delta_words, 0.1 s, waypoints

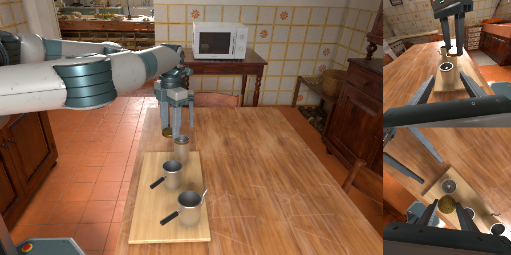R -65 457 810, -2 100 0, 63 1 -77, 56. L -35 491 929, 8 41 -91, -100 0 -8, 80. Base. Camera 614, 1 48 88, 100 -2 0

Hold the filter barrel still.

R right 35 down 8 away 30 ccw 7 tipright 1 close 10 L right 2 down 14 near 24 tipaway 0 B500501500
